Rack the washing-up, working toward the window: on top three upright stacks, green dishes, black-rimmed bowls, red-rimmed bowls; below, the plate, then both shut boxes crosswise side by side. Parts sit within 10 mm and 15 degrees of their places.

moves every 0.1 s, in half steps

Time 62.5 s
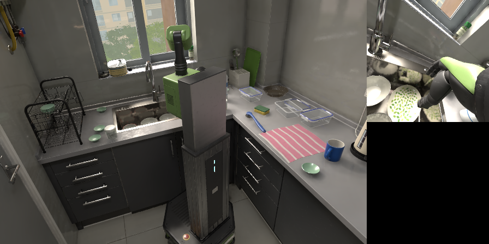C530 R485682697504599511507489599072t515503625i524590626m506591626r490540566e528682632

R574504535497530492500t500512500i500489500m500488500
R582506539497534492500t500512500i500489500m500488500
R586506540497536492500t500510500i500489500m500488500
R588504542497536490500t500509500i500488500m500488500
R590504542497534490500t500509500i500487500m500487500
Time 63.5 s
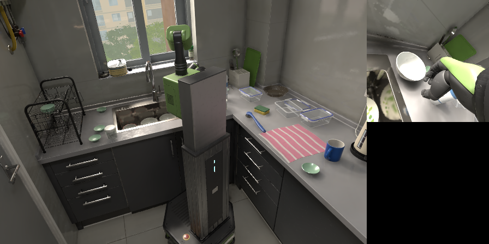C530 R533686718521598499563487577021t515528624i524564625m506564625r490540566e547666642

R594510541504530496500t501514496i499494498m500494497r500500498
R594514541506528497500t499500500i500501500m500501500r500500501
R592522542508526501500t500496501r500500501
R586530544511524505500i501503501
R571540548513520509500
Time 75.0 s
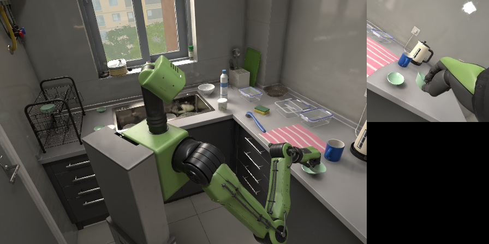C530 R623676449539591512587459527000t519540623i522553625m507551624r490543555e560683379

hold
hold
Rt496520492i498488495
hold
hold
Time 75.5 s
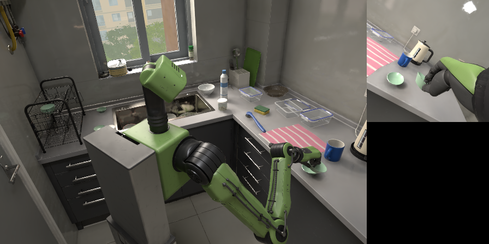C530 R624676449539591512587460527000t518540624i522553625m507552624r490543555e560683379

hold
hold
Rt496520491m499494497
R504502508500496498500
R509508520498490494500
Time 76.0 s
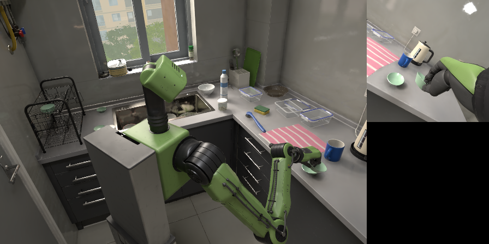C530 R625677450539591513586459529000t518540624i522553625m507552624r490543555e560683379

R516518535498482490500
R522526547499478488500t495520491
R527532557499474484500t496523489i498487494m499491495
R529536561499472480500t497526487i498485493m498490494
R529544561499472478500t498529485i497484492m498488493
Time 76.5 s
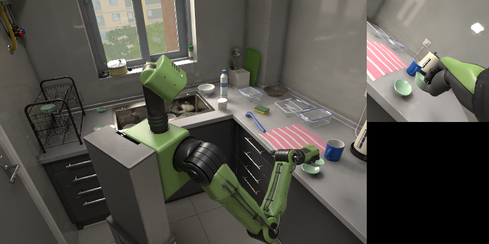C530 R632685464548585521571448548000t517540624i524552625m506553625r490543555e556687385

R527550559501474476500
R522554551503478476500i495486493m500486492
R516554539503482480500
R511548525503488486500
R505534512500492490500
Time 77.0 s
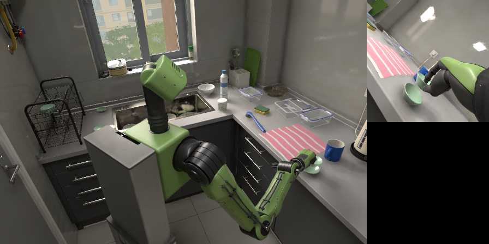C530 R637698475558576531553437557000t515539624i522553625m501552624r490543555e551691391

R502518504i497484492
hold
R498500500
hold
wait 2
R500498502
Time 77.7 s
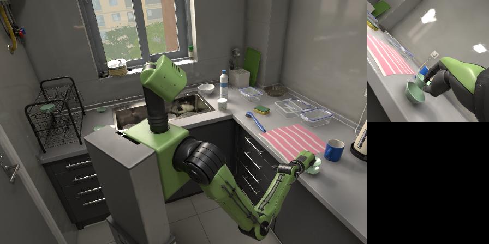C530 R637699476558575531551437558000t515539624i524552624m502552624r490543555e550691392

hold
Rt499531484m503486492
hold
Rm502487493
Rt499527486i496488494m498491495
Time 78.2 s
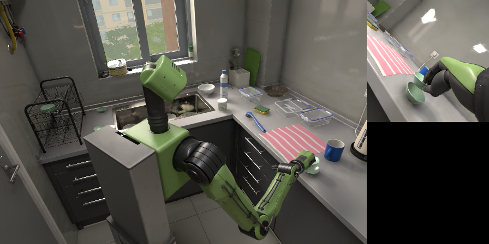C530 R637699476558575531551437558000t513539623i524550624m508553625r490543555e550691392

R500506498502500500500t500521491i497492496m498493497
R500520494506500502500t502520491m499490495
R500530492506500504500t504519492m499488494
R500530494t505519492
R500524498
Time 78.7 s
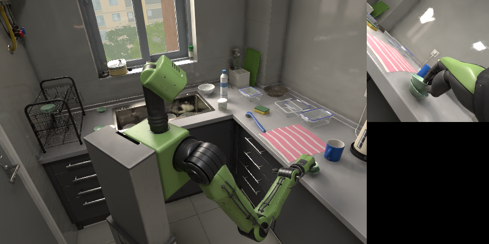C530 R637704475557575533552436556000t510540623i524550624m506555626r490543555e549692390

R500522500
R500516502t506519492i497491496
R500510500500500500500
hold
Rt507520492
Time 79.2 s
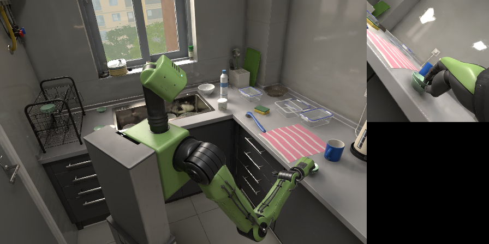C530 R638708475556575534552436556000t511540623i523551624m506555625r490543555e548692391

hold
Rt503510497i499495498m500494497
Rt499500500i500499500m500501500
Rt500499500i500501500m500502500
Rt500498500i500503500m500503500
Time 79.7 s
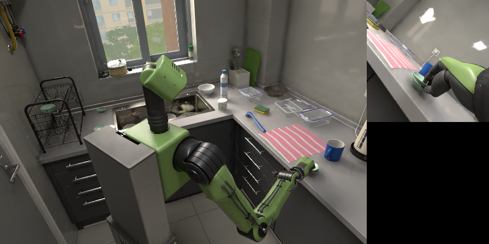C530 R637708475556575534552436556001t511538624i524552625m506556626r490543555e548692391

Rt500497500i500504500m500504500
Rt501492500i501509500m500508500r500499503
Rt503482500i500517501m500515500r500498506
Rt503477501i500523501m500521500r500497507
Rt503474501i500527501m500524500r500498506
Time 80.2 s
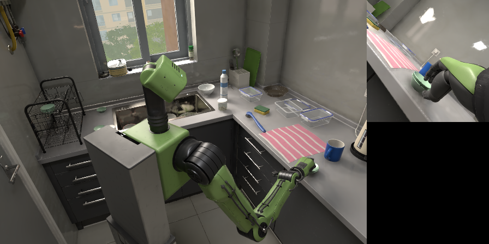C530 R638708475557575534552436556036t513521624i524571625m506573626r490541561e548692391

Rt502474501i500527500m500525500r500500505
Rt501479499i500520500m500521499
Rt501481498m500513499
Rt502481496i500505499
R500510498t502480495
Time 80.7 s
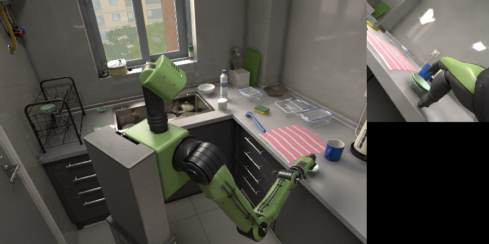C530 R637706475557575534552435556084t514502626i524600626m506602625r490541566e548692391

Rt503480494
Rt503479494
hold
Rt505484495
Rt506486496
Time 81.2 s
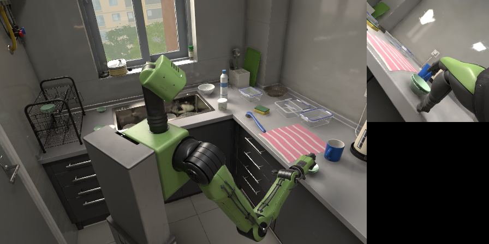C530 R637706475557575534552435556094t514493623i524602625m506602625r490541566e548692391

Rt505490497
Rt500503502
Rt498507503
Rt498507503
Rt498505502
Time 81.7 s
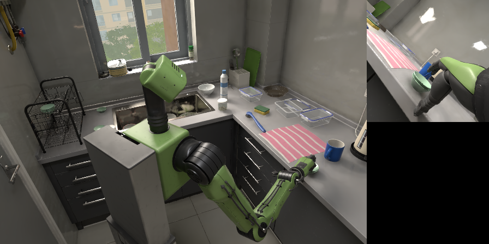C530 R637708475556575534552436556096t517487623i524602625m506602625r490541566e548692391

R500492500t499505502
R500478500
R500458500500502500500t497506501
R500440502500504502500t497505501
R504438504498508506500t499500500
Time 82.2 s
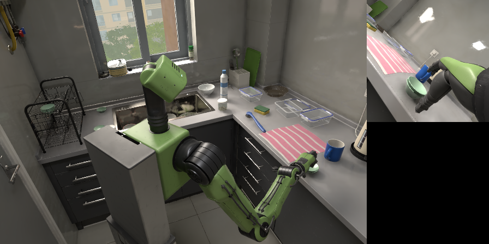C530 R637700475557576533554436555093t515494624i524602625m506602625r490541566e550691390

R510450506495514516500t500498500
R514468511493516524500
R513480513491518528500
R514488511489518529500
R514492511491516530500
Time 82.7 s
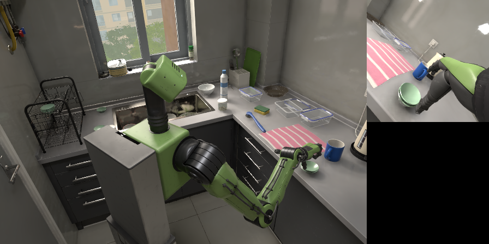C530 R640692477543588520573453550095t515492624i524602625m506602625r490541566e557687402

R514496511491516530500
R514500511491514530500
R514502511491514530500
R514506511490514532500
R514510511491512530500
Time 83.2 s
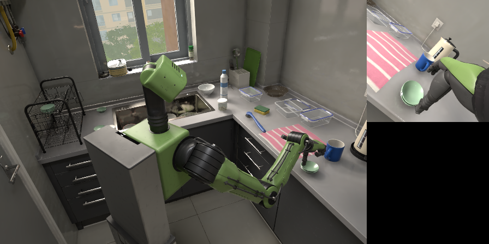C530 R643692479518598507589480541095t515492624i524602625m506602625r490541566e564677416

R510514508491512528500
R508518506493510522500
R506520504495506516500
R504518502496504510500
hold
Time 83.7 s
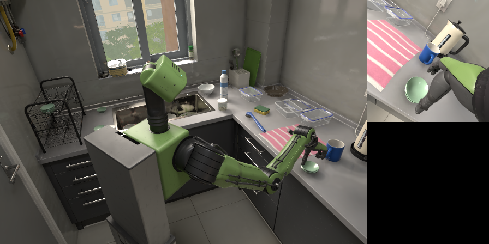C530 R644697481500600500594500535095t515492624i524602625m506602625r490541566e568669424

R500500500500500500500
hold
hold
R500516506500496498500
R497532512500494498500
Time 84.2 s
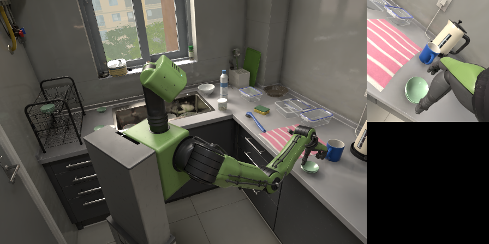C530 R644698481500600500593499536095t515492624i524602625m506602625r490541566e568669424

R498548510500496500500
R500556506500496500500
R500550502
R498532500
R498514500
